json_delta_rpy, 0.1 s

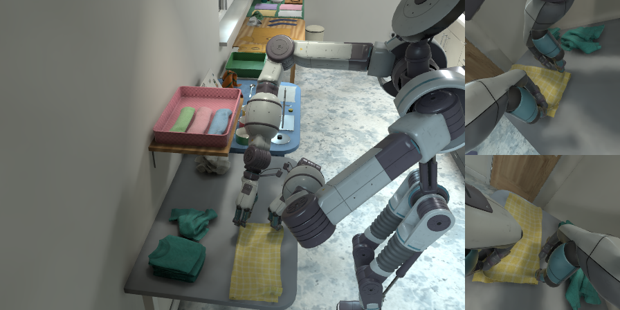R 595 122 802, 8 -6 -100, 30 95 -3, 28, tips 21 33 153, 30 83 154, 6 82 154. L 466 100 778, 4 -10 -99, -61 -79 5, 0, tips 21 -54 151, 29 -67 154, 6 -66 153. Base. Camera 456 1285 1892, 13 -82 -56, -99 -15 -1

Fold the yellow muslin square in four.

{"right": {"position": {"x": -0.7, "y": 1.7, "z": 0.8}, "grip": 0.26}, "left": {"position": {"x": 0.0, "y": -1.2, "z": -3.0}}}
